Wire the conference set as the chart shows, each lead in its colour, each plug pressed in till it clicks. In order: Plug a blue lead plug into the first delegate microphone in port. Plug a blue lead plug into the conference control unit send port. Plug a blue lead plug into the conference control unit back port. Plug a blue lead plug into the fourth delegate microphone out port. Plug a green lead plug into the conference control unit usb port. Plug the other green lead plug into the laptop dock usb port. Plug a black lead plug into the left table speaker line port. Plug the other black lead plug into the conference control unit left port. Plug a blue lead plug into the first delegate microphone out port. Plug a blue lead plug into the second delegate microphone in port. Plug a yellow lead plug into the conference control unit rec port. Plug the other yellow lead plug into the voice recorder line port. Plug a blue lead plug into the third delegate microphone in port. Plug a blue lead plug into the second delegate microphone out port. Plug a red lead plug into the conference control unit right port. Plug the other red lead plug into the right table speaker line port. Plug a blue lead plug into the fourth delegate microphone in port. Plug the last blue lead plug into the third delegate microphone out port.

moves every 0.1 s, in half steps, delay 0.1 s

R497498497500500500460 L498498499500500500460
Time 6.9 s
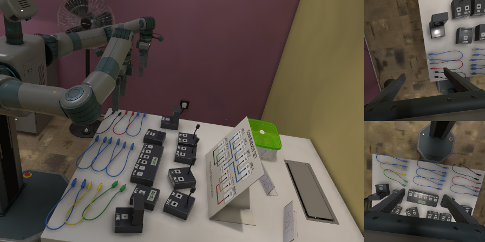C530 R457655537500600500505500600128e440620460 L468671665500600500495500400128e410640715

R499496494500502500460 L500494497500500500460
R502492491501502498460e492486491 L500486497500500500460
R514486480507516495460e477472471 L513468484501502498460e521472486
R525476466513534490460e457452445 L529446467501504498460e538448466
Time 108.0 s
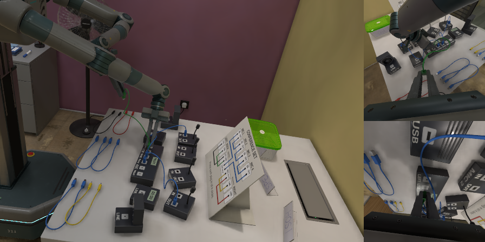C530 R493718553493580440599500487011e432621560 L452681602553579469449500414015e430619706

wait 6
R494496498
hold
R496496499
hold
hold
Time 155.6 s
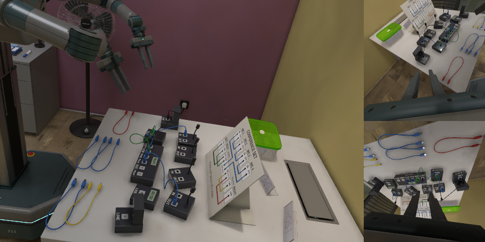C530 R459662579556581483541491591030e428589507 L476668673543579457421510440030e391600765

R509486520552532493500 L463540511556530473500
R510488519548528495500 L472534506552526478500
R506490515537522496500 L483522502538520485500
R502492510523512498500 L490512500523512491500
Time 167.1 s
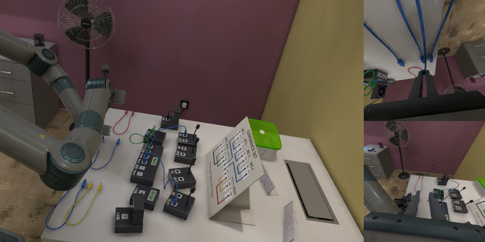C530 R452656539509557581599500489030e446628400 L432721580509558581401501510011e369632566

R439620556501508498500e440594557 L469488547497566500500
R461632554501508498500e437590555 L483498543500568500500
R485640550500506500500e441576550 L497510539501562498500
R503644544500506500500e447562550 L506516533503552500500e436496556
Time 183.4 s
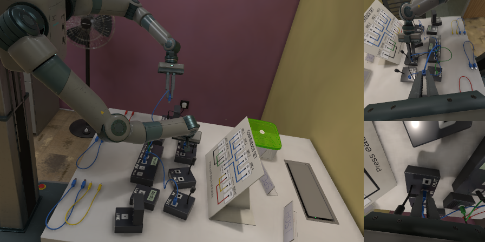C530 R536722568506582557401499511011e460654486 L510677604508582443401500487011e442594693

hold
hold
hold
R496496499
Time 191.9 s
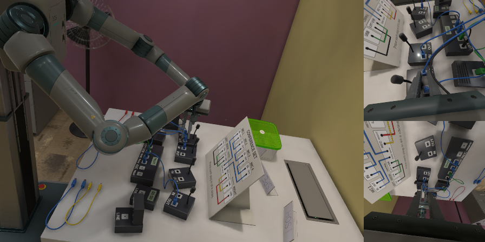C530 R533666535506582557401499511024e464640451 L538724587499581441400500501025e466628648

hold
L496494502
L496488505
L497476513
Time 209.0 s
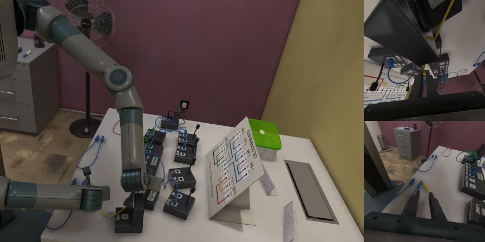C530 R442724478479562576597500526030e374664413 L503711488523563574405500530011e462615499

R498486499 L496476499
R501464496 L492442494
R503438493 L486408491
R507412485 L477374487500498500500e535408518
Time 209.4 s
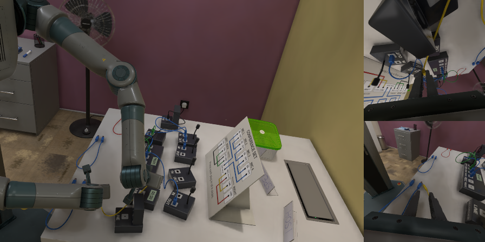C530 R443721478480562576597500526030e374663412 L502705487524563574405500530011e463612501

R508396478 L466356488499492502500e533398519
R510392472498496499500 L449356487492470501500e529408524
R510398469498490499500 L435374491484444500500e525424533
R507418469497486497500 L429412496480422502500e519444531
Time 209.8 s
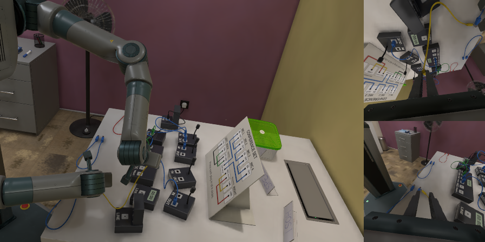C530 R445703474479563575596500527030e374661406 L496681484517566573402502521011e470594506

R506440471497484497500 L429446499480410502500e516470534
R503464474496484499500 L429478502485404503500e514496540
R502478476496482499500 L428498500492402504500
R498492477494480498500 L427518505499402507500
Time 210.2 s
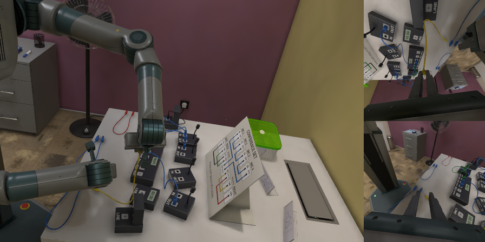C530 R446693468473564572594500535030e380654402 L484672484479574564405501469011e474586513

R495502478495480496500e531472494 L428532506504406511500
R495512478495480496500e529472493 L433544510508414512500
R495518478495482496500e528472494 L440548510510426513500
R495518483496486499500e523476501 L454540509508448509500
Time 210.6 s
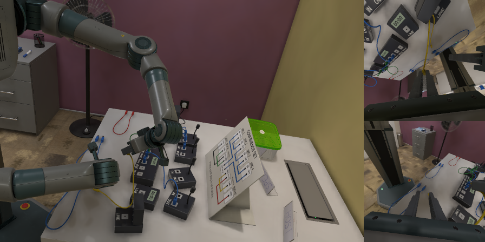C530 R446694464466567566588499547030e385649401 L472678485444570545436498423011e476594524

R495514491 L469526506505468507500
R495506496498496499500 L485512503
hold
R497498497 L496500499
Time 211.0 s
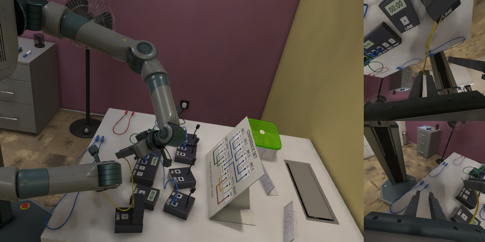C530 R445696463463568563586499551030e387647401 L468683486434566535452498412011e476600530

hold
hold
hold
B500500504
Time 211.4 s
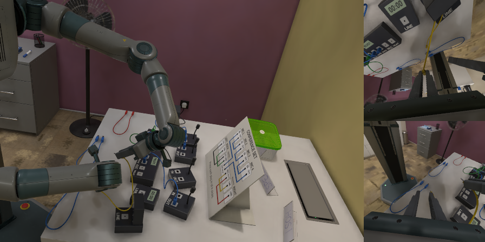C530 R445697463463568563586499551030e387647401 L467683486434566535452498412011e476600530

B501502517
B501504535
B501506550
B502507554
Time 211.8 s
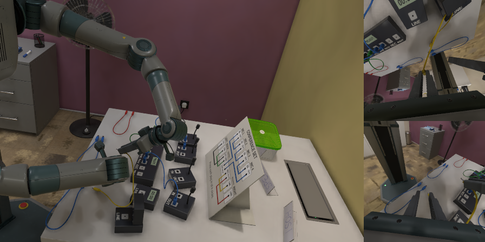C530 R449696471459568561582499557030e393647404 L469683496432566531458499409011e475600538

B502506549
B501504535
B500502517
hold
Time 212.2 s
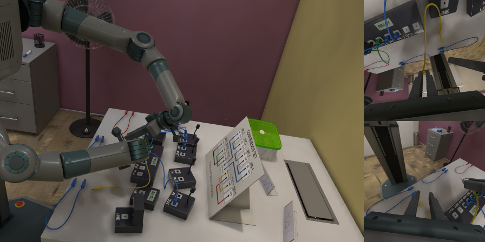C530 R453697490451569554574500567030e407647416 L470684517428566521471498404011e470600561

hold
hold
hold
hold
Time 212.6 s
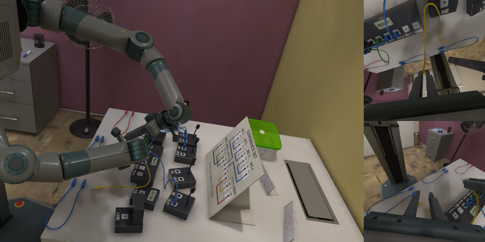C530 R453697489451568555574499567030e408647417 L470683516428566521470498405011e470600561

hold
hold
hold
R497502497500498500500 L493504499502496501500
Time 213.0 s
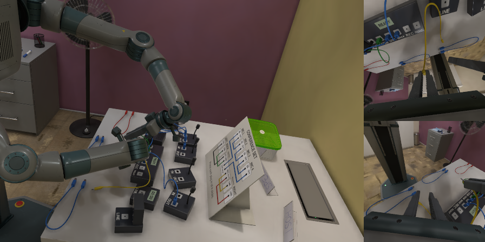C530 R453696489451568554574499567030e408647417 L470683517428566521470498405011e470600562

R497508495500496500500 L486514501502492501500
R495522491498492499500 L472538506503484505500
R494538485497488497500 L460564508505478507500
R491560482497486497500 L451594512503482505500
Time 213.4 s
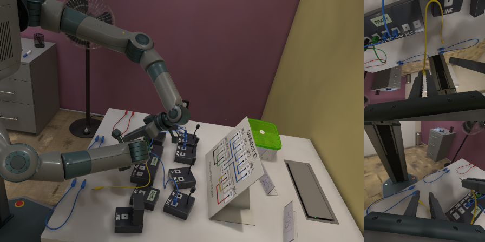C530 R453699488450569553572499569030e408646418 L467688517426565518476499403011e469603563

R490576481497486497500 L450612514e478572498
R487586481498490499500 L460616511e478572477
R488586483 L471608507e477568465
R489576488 L483578502
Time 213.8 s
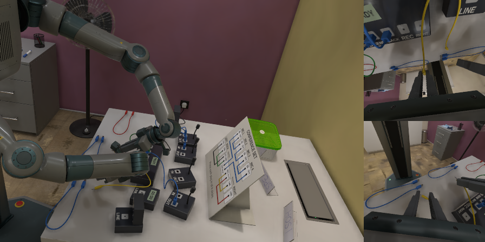C530 R452713485446570548567500575030e410647422 L460707519423562514482500402011e466615564

R491562492 L490548500
R495538496 L496520499
R497520497
R498506499
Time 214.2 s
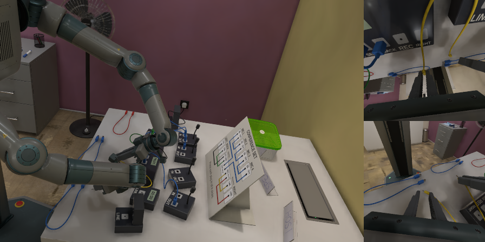C530 R451723484446569548566500575030e410648427 L458716519423563514482500402011e463622560

hold
hold
hold
hold
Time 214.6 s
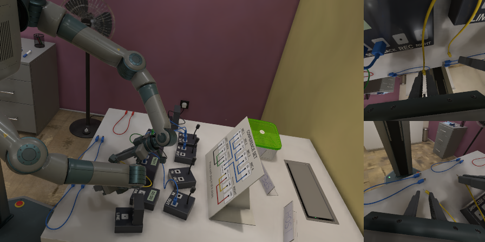C530 R451724484447570548566500575030e410648427 L458716519424563514482500402011e463622560

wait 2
L498490499
R497494500 L497476500
R500478500 L495442503
R505454504 L491410505500496500500
